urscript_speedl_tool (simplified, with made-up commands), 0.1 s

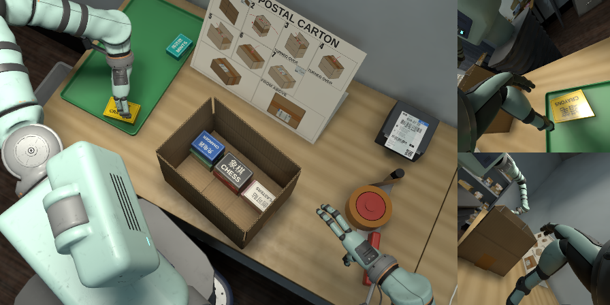R 232 1039 202, -39 82 42, -46 -57 68, 81, tips 13 -31 88, 18 110 90, 4 111 91. L -252 1136 572, 1 100 5, -9 -5 99, 74, tips 12 5 104, 18 -82 106, 4 -82 105. Base. Camera 1245, 1 94 35, 100 -1 0

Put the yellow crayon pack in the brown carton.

right: speedl(in_tool([0.000, 0.000, 0.000, 0.00, 0.00, 0.00]), a=5)
right: rq_move(0)
right: set_thumb([0.000, 0.000, 0.000])
right: set_index([0.000, 0.000, 0.000])
right: set_middle([0.000, 0.000, 0.000])
left: speedl(in_tool([0.051, 0.021, 0.070, 0.06, 0.01, 0.70]), a=5)
left: rq_move(19)
left: set_thumb([0.000, 0.000, 0.000])
left: set_index([0.000, 0.000, 0.000])
left: set_middle([0.000, 0.000, 0.000])
set_base([0.000, 0.000, 0.00])
